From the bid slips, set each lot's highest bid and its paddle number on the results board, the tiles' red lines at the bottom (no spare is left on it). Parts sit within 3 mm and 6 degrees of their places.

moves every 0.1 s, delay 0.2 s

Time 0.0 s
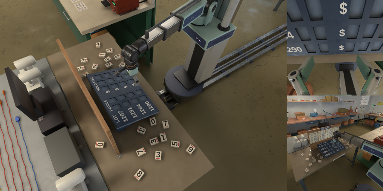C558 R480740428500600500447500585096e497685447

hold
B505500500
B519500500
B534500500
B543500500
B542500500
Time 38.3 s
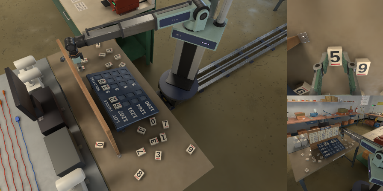C558 R380769478500600500463500593033e404710485

R507468495499499501500
R515458489499499502500
R526453481498497504500
R534454475497496506500
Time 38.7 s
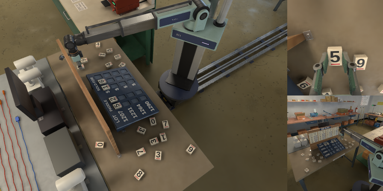C558 R381762477499600499463500593033e405706485

R541459470495495507500
R545464467495495508500
R548470464495495508500
R550474462495494509500
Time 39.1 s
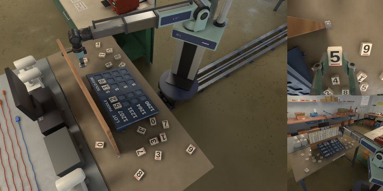C558 R393748469493600496459501591033e418693480

R551480461495494509500
R552486461495494509500
R550493462496495508500
R545500464496495508500
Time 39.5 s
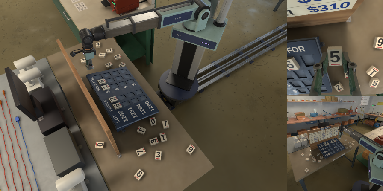C558 R409739456483598489453501588033e439685474

R532506472497496507500
R519510481497497505500
R508509490
hold
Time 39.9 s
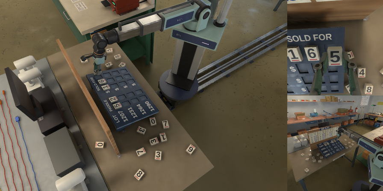C558 R423739445475596485448500585033e457686467

hold
hold
hold
R499504499
R498508499501500499500
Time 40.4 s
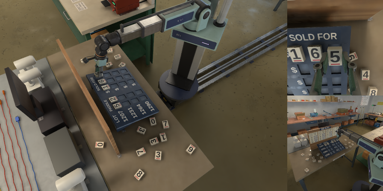C558 R424741443474595483447501585033e460688466

R497511498
R497510498
R498509498
R498508499500500500510
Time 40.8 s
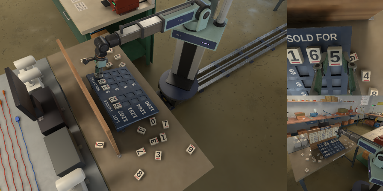C558 R423743442474595484447500585033e460690465

R499505499500500500506
hold
hold
R500499500
